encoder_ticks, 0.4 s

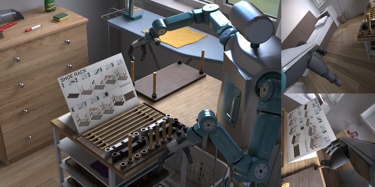R joints 51 95 -58 99 69 -43 32, 442 -572 240, 5 -5 -100, 96 -28 6, 30, tips 15 25 125, 24 69 125, 6 70 126. L joints 22 28 3 128 28 -106 15, 443 310 234, 0 0 -100, -100 0 0, 96, tips 15 12 123, 21 -106 124, 4 -106 125. Torso joints 389. Base. Camera 811 1601 1362, -15 -84 -52, -98 17 0
2624,3129,1394,3178,2832,1555,2418,30,15,25,125,24,69,125,6,70,126,2302,2364,2084,3499,2372,842,2216,96,15,12,123,21,-106,124,4,-106,125,389,0,0,2048

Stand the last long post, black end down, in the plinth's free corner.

2642,3013,1441,3342,2652,1355,2649,31,15,24,125,23,70,125,6,70,126,2301,2364,2084,3499,2372,842,2216,96,15,12,123,21,-106,124,4,-106,125,389,0,0,2048
